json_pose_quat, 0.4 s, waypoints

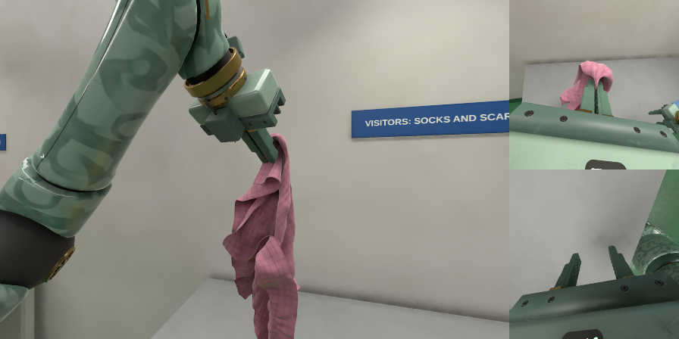R 502 -271 297, 9 2 -100, -94 -33 -9, 50. L 599 89 586, 77 -28 -58, -34 -94 0, 2. Base. Head 15 0. Camera 277 24 561, 97 26 0, 26 -97 0
{"right": {"position": [0.502, -0.271, 0.297], "rotation": [0.033, -0.816, 0.576, -0.032], "gripper": 0.050}, "left": {"position": [0.599, 0.089, 0.586], "rotation": [0.079, 0.875, -0.153, 0.452], "gripper": 0.002}, "base": [0.000, 0.000, 0.000], "head": [0.263, -0.001]}

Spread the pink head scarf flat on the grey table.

{"right": {"rotation": [0.033, -0.812, 0.582, -0.030]}, "left": {"position": [0.599, 0.089, 0.587], "gripper": 0.000}, "base": [0.011, -0.116, 0.008], "head": [0.262, 0.001]}
